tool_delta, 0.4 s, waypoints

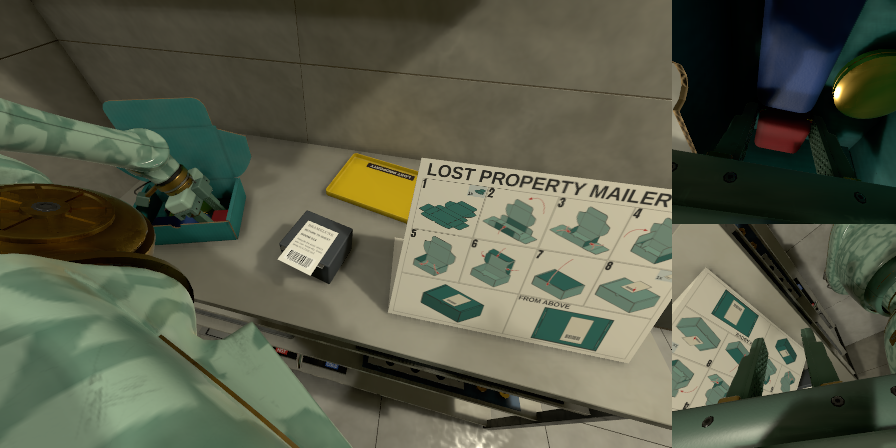R 424 258 -13, -29 93 24, -61 1 -79, 35. L -295 492 429, 34 94 2, -8 0 100, 52. Base. Head 45 50. Camera 513, 0 77 64, 100 0 0

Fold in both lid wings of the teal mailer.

R500500500 L470500421500500500500 E499500
